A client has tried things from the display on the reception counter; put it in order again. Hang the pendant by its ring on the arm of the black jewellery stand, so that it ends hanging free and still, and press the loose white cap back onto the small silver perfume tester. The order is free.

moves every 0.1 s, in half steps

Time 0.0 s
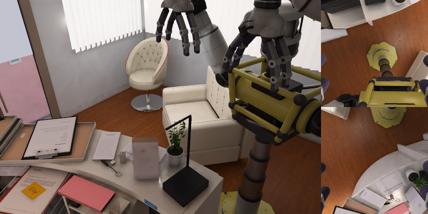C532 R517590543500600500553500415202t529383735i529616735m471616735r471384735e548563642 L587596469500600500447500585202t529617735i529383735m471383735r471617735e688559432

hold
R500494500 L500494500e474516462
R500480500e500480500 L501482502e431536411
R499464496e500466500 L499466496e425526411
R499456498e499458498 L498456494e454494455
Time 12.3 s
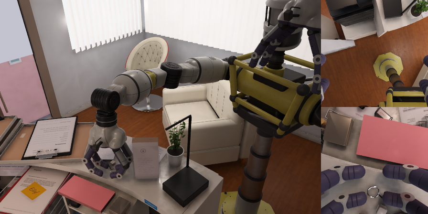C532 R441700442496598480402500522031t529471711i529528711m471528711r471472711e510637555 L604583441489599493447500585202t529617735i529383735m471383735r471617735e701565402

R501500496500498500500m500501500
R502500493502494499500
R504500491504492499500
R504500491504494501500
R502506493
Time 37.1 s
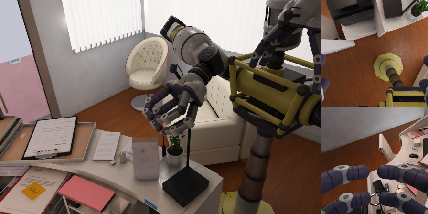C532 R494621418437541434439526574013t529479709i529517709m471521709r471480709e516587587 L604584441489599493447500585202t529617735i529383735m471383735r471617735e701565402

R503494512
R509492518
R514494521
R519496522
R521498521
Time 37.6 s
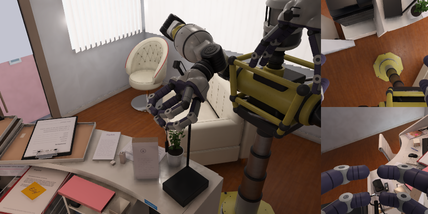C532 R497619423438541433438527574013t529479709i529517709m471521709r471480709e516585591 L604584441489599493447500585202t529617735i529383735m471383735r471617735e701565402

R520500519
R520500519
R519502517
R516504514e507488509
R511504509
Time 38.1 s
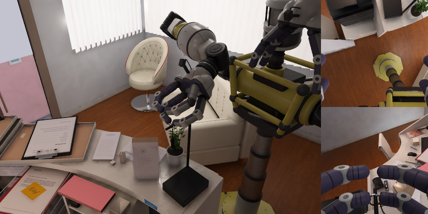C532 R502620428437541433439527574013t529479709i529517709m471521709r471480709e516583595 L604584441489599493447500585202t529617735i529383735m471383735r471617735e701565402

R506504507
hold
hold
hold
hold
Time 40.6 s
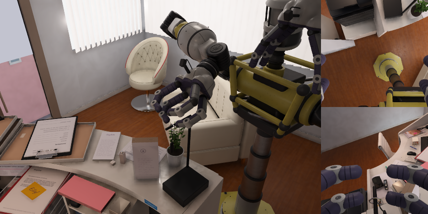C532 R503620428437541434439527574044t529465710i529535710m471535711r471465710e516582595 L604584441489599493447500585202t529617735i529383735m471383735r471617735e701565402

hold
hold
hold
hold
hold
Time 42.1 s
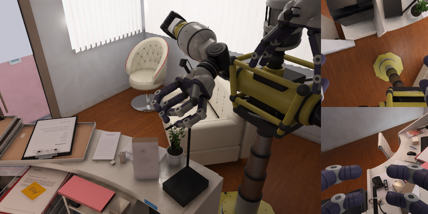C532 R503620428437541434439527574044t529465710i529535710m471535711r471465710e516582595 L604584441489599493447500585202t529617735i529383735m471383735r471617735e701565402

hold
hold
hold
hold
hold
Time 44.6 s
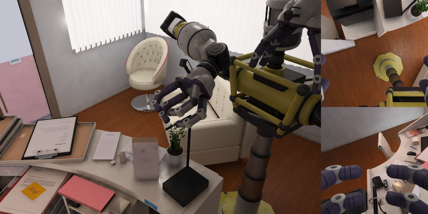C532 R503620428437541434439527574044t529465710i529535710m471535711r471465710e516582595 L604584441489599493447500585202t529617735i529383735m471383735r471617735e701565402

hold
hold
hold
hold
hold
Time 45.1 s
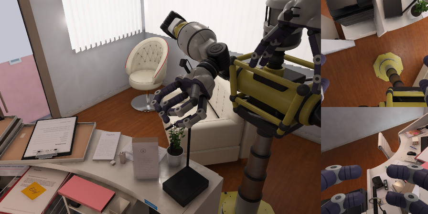C532 R503620428437541434439527574044t529465710i529535710m471535711r471465710e516582595 L604584441489599493447500585202t529617735i529383735m471383735r471617735e701565402

hold
hold
hold
hold
hold
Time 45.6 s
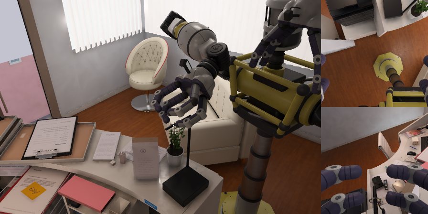C532 R503620428437541434439527574044t529465710i529535710m471535711r471465710e516582595 L604584441489599493447500585202t529617735i529383735m471383735r471617735e701565402

hold
hold
hold
R480488495t500505500i500495500m500495500r500505500
R457478489
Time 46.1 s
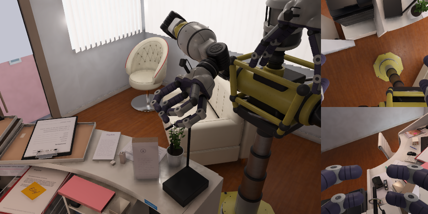C532 R501619428437541434439526574042t529466710i529534710m471534711r471466710e516582595 L604584441489599493447500585202t529617735i529383735m471383735r471617735e701565402

R427476494503498495500i500495500m500495500r500505500
R409482503506494492500t500499500i500499499m500499499r500501499
R403500524511490488500t500501499i500497498m500496498r500503498
R412522542515486485500t500499500i500499500m500499500r500501500
R422540555518486482500t500501499i500496499m500496499r500504499e454538557
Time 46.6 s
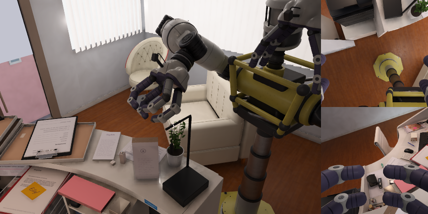C532 R480618431445552435436524573033t529470710i529528709m471528709r471472709e508589602 L604584441488599493447500585202t529617735i529383735m471383735r471617735e701565402

R428550562520486482500t500501501i500500501m500500501r500500501e457538554
R436554562520486482500t500504500i500497499m500496499r500503499e461542546
R438556559520486482500t500501501i500502501m500502501r500498501e465546537
R439558555519486480500
R436562552522486481500
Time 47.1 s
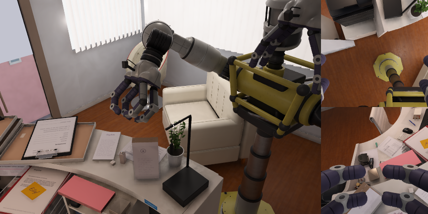C532 R464634447464571439430523568031t529472710i529528710m471527710r471472710e498601613 L604584441488599493447500585202t529617735i529383735m471383735r471617735e701565402

R433570542522486481500i500501501
R437576526522488481500
R439582511520490484500
R441584498517490487500
R444586487516492489500
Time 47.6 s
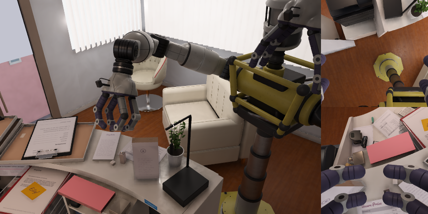C532 R449652455483584449425523563032t529471710i529529711m471528710r471471710e492615606 L604584441489599493447500585202t529617735i529383735m471383735r471617735e701565402

R448588479514494492500
R456594477512496492500
R463596481511496495500
R476590490510498497500
R490576494506500500500e498526486
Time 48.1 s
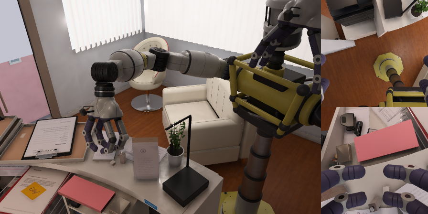C532 R437679451497591459423524559032t529471710i529529711m471528710r471471710e493628588 L604584441489599493447500585202t529617735i529383735m471383735r471617735e701565402

R500560500e491514507
R505546503
R505536505501500502500
R505528503500500500500
R503516503
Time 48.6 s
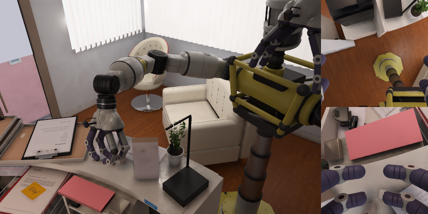C532 R438692451496591460423522560032t529471710i529529711m471528710r471471710e491632591 L604584441489599493447500585202t529617735i529383735m471383735r471617735e701565402

R502510501
R502504499
hold
R500500500
hold
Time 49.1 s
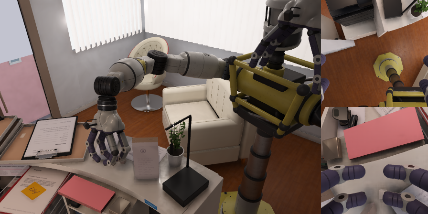C532 R438693451496591460423523560032t529471710i529529711m471528710r471471710e491633591 L604584441489599493447500585202t529617735i529383735m471383735r471617735e701565402

hold
hold
R507504496
R516508491
R522514490
R520518490
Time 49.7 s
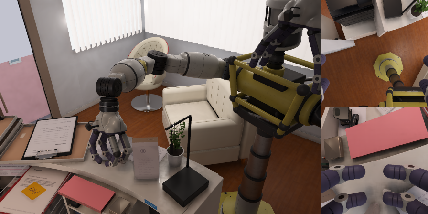C532 R440694450496591460423523560032t529471710i529529711m471528710r471471710e490633591 L604584441489599493447500585202t529617735i529383735m471383735r471617735e701565402

R513518494
R504516499
R500512500
R500506500
hold
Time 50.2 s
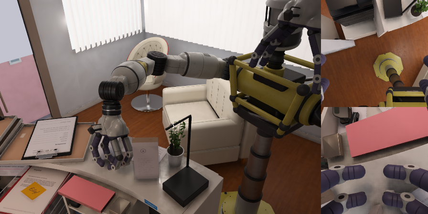C532 R442698449496592460423522560032t529471710i529529711m471527709r471471710e490635592 L604583441489599493447500585202t529617735i529383735m471383735r471617735e701565402

R499504496m500502502
R497504488
R495504483m500503502
R493504475m500503502
R489504470
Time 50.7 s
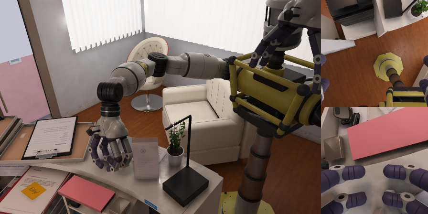C532 R442698447496592460423523560032t529471711i529529711m471527710r471471710e492635587 L604583441489599493447500585202t529617735i529383735m471383735r471617735e701565402

R488506466m500503503
R488506466m500503503
R491506469
R493506475m500503503
R494506485m500504502
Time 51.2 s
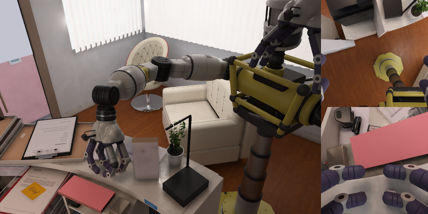C532 R439698439497592461423523560032t529471711i529529711m471528710r471471710e497637575 L604583441489599493447500585202t529617735i529383735m471383735r471617735e701565402

R496504493499500502500
R494494500504502505500
R489484505510502507500
R484488511516502512500m500501501
R481500514520502513500m500498499
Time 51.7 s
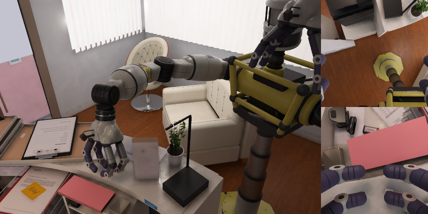C532 R436696440492594467423515562032t529471711i529529711m471532712r471471710e501634569 L604584441489599493447500585202t529617735i529383735m471383735r471617735e701565402

R482510511520502511500
R486510510518504512500m500498499
R491508507513504509500
R495502504508502506500
R497502503
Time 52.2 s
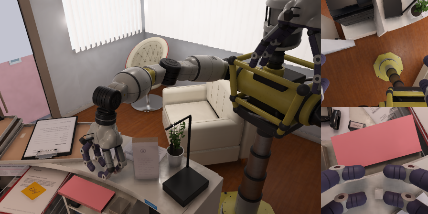C532 R433698443484597479423501564032t529471711i529529711m471530711r471471710e508634559 L604583441489599493447500585202t529617735i529383735m471383735r471617735e701565402

hold
hold
hold
hold
R499500502
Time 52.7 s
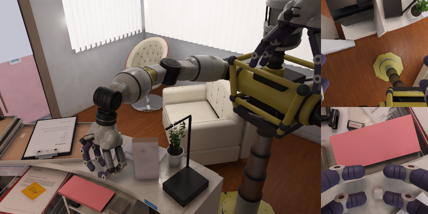C532 R433698443483597480423500564032t529471711i529529711m471530711r471471710e508634559 L604584441489599493447500585202t529617735i529383735m471383735r471617735e701565402

R495500505500504500500
R494500508
R495500505500504500500
R497504503
R498510501
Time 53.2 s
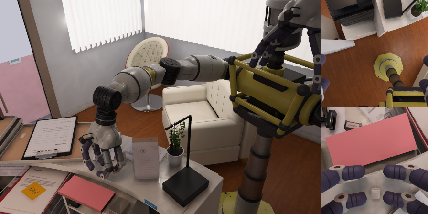C532 R432698444483597481425500567032t529471711i529529711m471530711r471471710e507633560 L604584441489599493447500585202t529617735i529383735m471383735r471617735e701565402

R498514501
R498512501
R500510500
R500510500
R500512500
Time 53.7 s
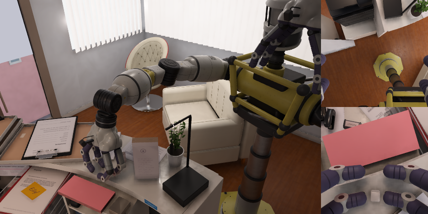C532 R432701444483597481425500567032t529471711i529529711m471530711r471471710e506635561 L604583441489599493447500585202t529617735i529383735m471383735r471617735e701565402

R500512500
R500512500
R500510500
R500498500
hold
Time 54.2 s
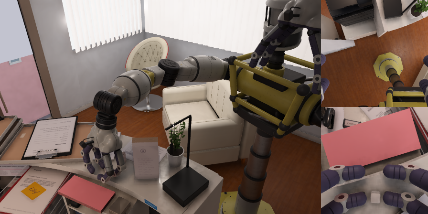C532 R432703444483597481425500566032t529471711i529529711m471529711r471471710e506636561 L604584441489599493447500585202t529617735i529383735m471383735r471617735e701565402

R500500500
hold
hold
hold
Rt500505500i500495500m500495500r500507501
Rr500509501
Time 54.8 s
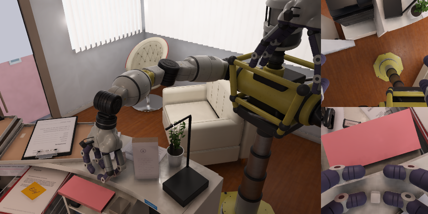C532 R432703444483597481425500567030t529472711i529528711m471528711r471473711e506636561 L604584441489599493447500585202t529617735i529383735m471383735r471617735e701565402

R500498500t500504500i500495500m500495500r500505500
Rt500503500i500495500m500495500r500504500
Rt500503500i500495500m500495500
Rt500503500r500502500
Rt500499500i500499500m500498499r500502499
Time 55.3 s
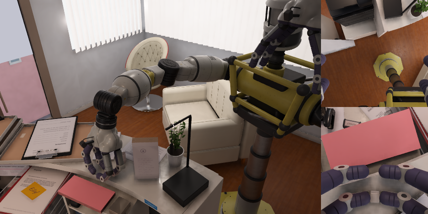C532 R432703444483597481425500567016t529479711i529520711m471522711r471479711e506635561 L604584441489599493447500585202t529617735i529383735m471383735r471617735e701565402

Rt500500498i500498498m500496497r500505497
Rt500502498i500495497m500494496r500507496
Rt500504498i500494497m500492496r500509496
hold
hold
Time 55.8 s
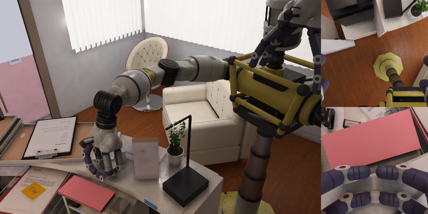C532 R432703444483597481425500567008t529481708i529514708m471521710r471480710e506635561 L604584441489599493447500585202t529617735i529383735m471383735r471617735e701565402

R500498500t500499500m500493497
R500486500i500501500m500494497r500506497
R500470500i500500499m500493497r500507497
R500452500t500501500
R500436500t500501500
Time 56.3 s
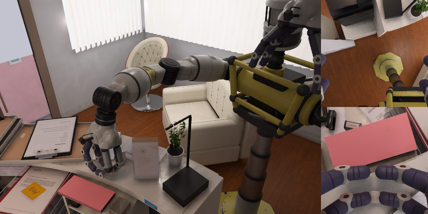C532 R431697444483597480425500567008t529481708i529514707m471521710r471480710e507633560 L604584441489599493447500585202t529617735i529383735m471383735r471617735e701565402

R502426501500502500500r500508496
R505424503500508500500
R509438510502518501500
R515460517502528501500
R516480520502534501500
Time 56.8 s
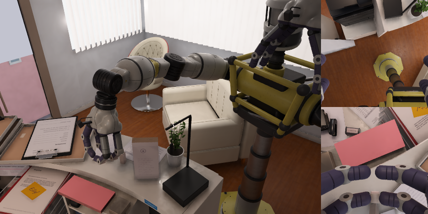C532 R433681446481597482432500573007t529481708i529514707m471521710r471480710e512625558 L604584441489599493447500585202t529617735i529383735m471383735r471617735e701565402

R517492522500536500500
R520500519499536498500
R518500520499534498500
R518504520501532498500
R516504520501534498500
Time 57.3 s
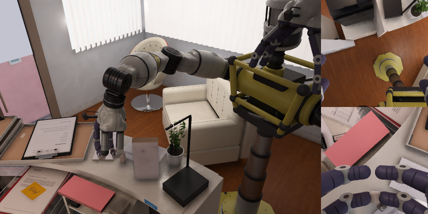C532 R438679452475596490463500593007t529481708i529514707m471521710r471480710e508620565 L604584441489599493447500585202t529617735i529383735m471383735r471617735e701565402

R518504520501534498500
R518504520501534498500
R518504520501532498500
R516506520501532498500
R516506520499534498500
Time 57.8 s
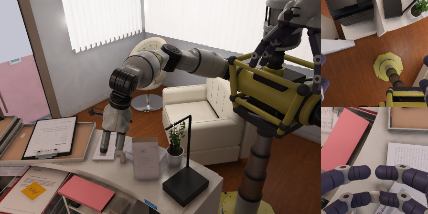C532 R442680457474596497491500600007t529481708i529514707m471521710r471480710e508617567 L604584441489599493447500585202t529617735i529383735m471383735r471617735e701565402

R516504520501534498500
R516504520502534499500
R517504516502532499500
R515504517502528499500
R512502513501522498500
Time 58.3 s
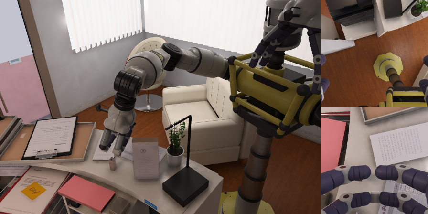C532 R446681463474596505523501597007t529481708i529514707m471521710r471480710e508616568 L604584441489599493447500585202t529617735i529383735m471383735r471617735e701565402

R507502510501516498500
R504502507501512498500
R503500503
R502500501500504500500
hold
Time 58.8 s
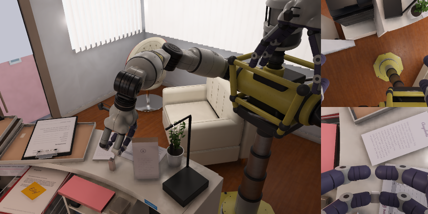C532 R448682465476597509535500594007t529481708i529514707m471521710r471480710e509616567 L604584441489599493447500585202t529617735i529383735m471383735r471617735e701565402

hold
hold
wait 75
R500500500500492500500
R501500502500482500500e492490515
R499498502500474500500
